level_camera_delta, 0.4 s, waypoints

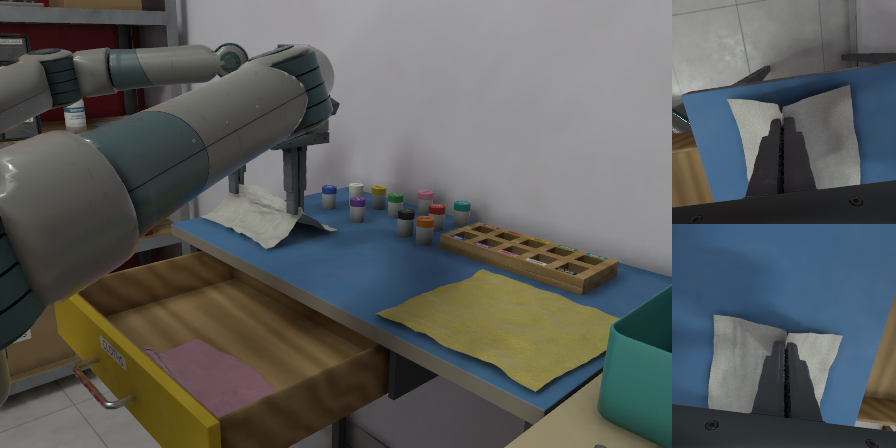R -73 310 1076, 0 100 0, -75 0 -66, 2. L -208 310 1225, 0 100 0, 75 0 67, 2. Base. Camera 1155, 0 30 95, 100 -1 0

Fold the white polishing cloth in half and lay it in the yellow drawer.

R500456500500500500502 L500456500500501501498 B501500500
